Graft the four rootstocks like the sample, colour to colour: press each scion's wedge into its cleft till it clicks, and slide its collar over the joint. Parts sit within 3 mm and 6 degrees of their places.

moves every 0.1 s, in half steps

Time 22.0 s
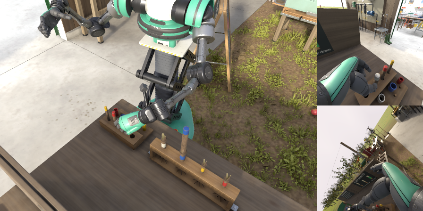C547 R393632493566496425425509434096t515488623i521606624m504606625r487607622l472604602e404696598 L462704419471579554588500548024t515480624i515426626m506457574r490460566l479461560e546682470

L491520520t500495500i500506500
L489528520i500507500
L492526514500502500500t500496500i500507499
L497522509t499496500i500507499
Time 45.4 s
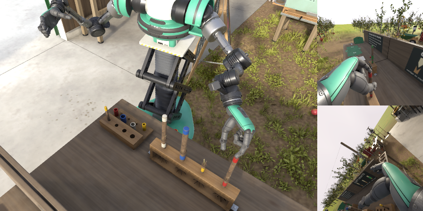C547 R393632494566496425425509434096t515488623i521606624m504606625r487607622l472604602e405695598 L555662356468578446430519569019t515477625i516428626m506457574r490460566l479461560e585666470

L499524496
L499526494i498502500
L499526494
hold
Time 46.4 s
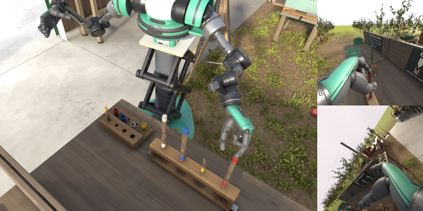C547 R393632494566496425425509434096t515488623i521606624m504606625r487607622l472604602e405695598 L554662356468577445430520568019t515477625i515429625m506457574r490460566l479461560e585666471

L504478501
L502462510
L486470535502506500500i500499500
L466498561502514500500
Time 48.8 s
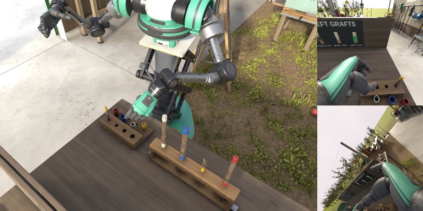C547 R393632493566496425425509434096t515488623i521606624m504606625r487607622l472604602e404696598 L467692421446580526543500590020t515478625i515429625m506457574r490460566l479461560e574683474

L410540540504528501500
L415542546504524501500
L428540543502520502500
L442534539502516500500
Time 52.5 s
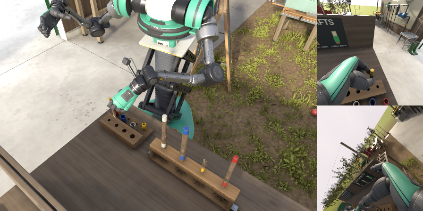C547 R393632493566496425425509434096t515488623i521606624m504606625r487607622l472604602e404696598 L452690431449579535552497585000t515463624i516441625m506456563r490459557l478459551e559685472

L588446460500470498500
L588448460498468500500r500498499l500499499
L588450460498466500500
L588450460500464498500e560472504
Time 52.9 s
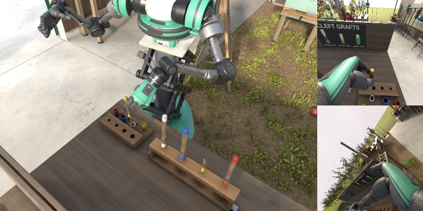C547 R393632493566496425425509434096t515488623i521606624m504606625r487607622l472604602e404696598 L469680424443579522533498594000t515463624i516441625m506455563r490457556l478458551e573681472

L588450460500464498500
L588452458500462500500
L586458460500462500500
L584458461500462498500
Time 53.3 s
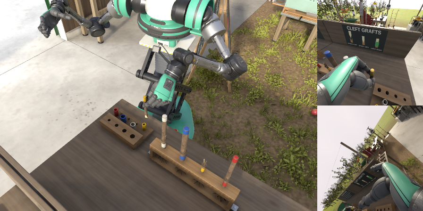C547 R393632493566496425425509434096t515488623i521606624m504606625r487607622l472604602e405696598 L490669413439579503503498600000t515463624i516441625m506455563r490457556l478458550e583675474

L584458461500462498500
L584458461498462498500
L584460459498462498500
L584462457498462498500
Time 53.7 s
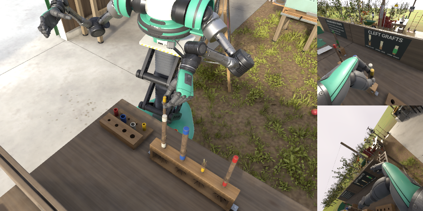C547 R393632493566496425425509434096t515488623i521606624m504606625r487607622l472604602e405696598 L508661404441579485475499597000t515463624i516441625m506455563r490457556l478458550e590670475

L583464455500462500500e521472502
L585464452500462500500
L586468448500462498500
L585474442498462498500
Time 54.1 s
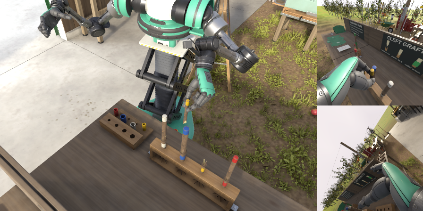C547 R393632494566496425425509434096t515488623i521606624m504606625r487607622l472604602e405695598 L524654395446579472452499588000t515463624i516441625m506455563r490457556l478458550e593665475

L577482431498464498500
L568494423498466498500
L550514416500468500500
L531530413498472500500
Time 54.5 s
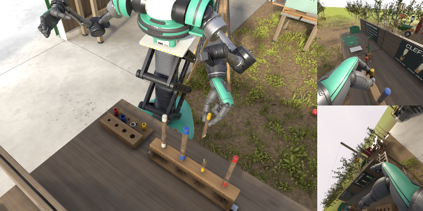C547 R393632494566496425425509434096t515488623i521606624m504606625r487607622l472604602e405695598 L540654376456579458430499571000t515463624i516441625m506455563r490457556l478458550e589663472

L513542425498476498500
L502548443498482498500
L498544468498486498500
L498536486
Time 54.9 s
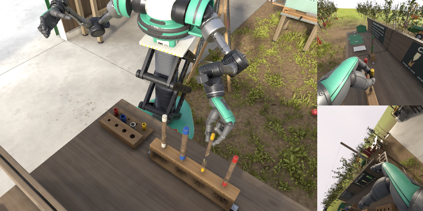C547 R393632493566496425425509434096t515488623i521606624m504606625r487607622l472604602e405695598 L541663365462579452422500562000t515463624i516441625m506455563r490457556l478458550e581665469

L497520496498496500500
hold
hold
hold
L498502500500490498500
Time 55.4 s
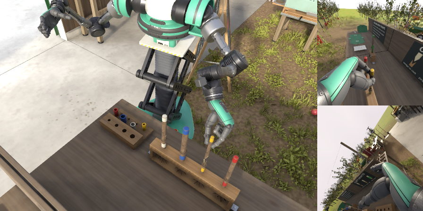C547 R393632493566496425425509434096t515488623i521606624m504606625r487607622l472604602e405695598 L541665365462579451421500561000t515463624i516441625m506455563r490457556l478458550e581666469

L496504503498482498500e491498494
L494506503498480498500
L496506503498480498500
L496504503496480499500
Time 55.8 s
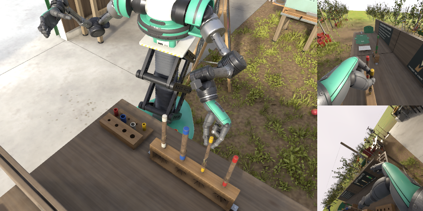C547 R393632493566496425425509434096t515488623i521606624m504606625r487607622l472604602e404696598 L541666365469578446414502552000t515463624i516441625m506455563r490457556l478458550e578667467

L496506503498480498500
L496514503500486498500
L498520500
L500524500
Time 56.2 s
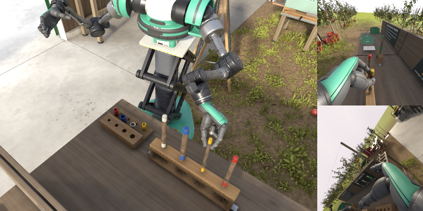C547 R393632493566496425425509434096t515488623i521606624m504606625r487607622l472604602e404696598 L540669365477578442409503541000t515463624i516441625m506455563r490457556l478458550e575668467

L502520500t503488496
L502512500
L500508502
hold
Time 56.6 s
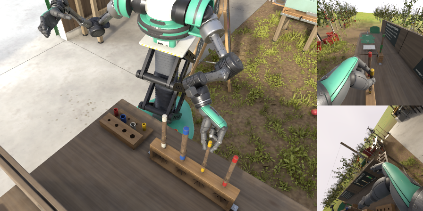C547 R393632493566496425425509434096t515488623i521606624m504606625r487607622l472604602e404696598 L540672365477578442409503541000t516463624i516441625m506455563r490457556l478458550e576669467

hold
hold
L500500498500506500500
L500500498500510500500
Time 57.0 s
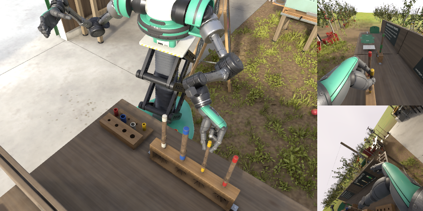C547 R393632493566496425425509434096t515488623i521606624m504606625r487607622l472604602e404696598 L540672365476578442410503543000t516463624i516441625m506455563r490457556l478458550e576669468

L502500500500508500500
hold
hold
hold
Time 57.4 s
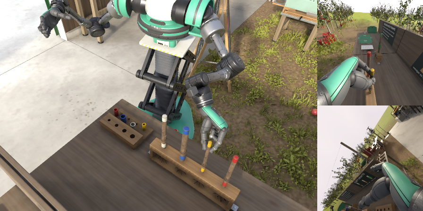C547 R393632493566496425425509434096t515488623i521606624m504606625r487607622l472604602e404696598 L540672365474578443411503546000t516463624i516441625m506455563r490457556l478458550e578669468

Lt501494498i501506498
Lt500501500i500501500
Li500499500
Lt500501500i500498500
Lt500501500i499498500
Lt500503500i499497500
Lt500509500i499492500m500500502r500502504l500501503
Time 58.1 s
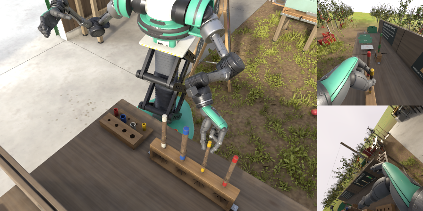C547 R393632493566496425425509434096t515488623i521606624m504606625r487607622l472604602e404696598 L540672365474578443411503546004t516466625i516439626m506455563r490457556l478458550e578669468

Lt500509500m500501507
Lm500500505r500502507l501502506
Lm500500503l500501503
Lm500501504l501502503
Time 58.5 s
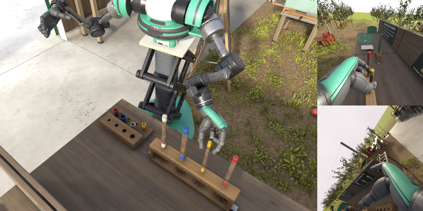C547 R393632493566496425425509434096t515488623i521606624m504606625r487607622l472604602e404696598 L540672365474578443411503546016t516475625i515431626m506456568r490459562l478460556e578669468

Lr500500502l501501503
L500494502m500500505r500500502
L501484506m500500502r500500502
L501470508m500499502r500500502l500500501
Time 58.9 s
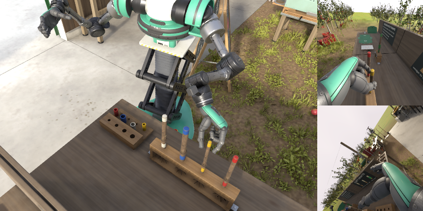C547 R393632493566496425425509434096t515488623i521606624m504606625r487607622l472604602e404696598 L540671366474578443411503546016t516475625i515431626m506457573r490460565l479461559e578669468

L501458506500500498500
L496450503497500492500
L488448502494500487500
L481458505493500485500
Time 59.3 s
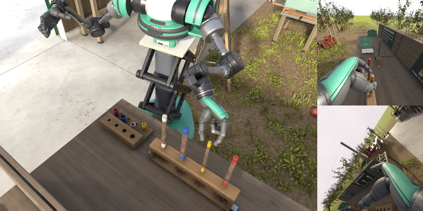C547 R393632493566496425425509434096t515488623i521606624m504606625r487607622l472604602e404696598 L540661367478578441411509546017t516475625i515431626m506456574r490460566l479461559e576666466

L477478508491500485500e491488494
L479496508494500487500
L489502504
hold
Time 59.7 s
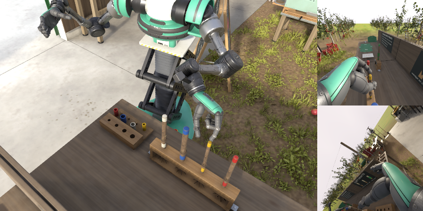C547 R393632493566496425425509434096t515488623i521606624m504606625r487607622l472604602e404696598 L536659368484577438413518545017t516475625i515431626m506456574r490460566l479461559e574665466

hold
hold
L499508504
L497514507
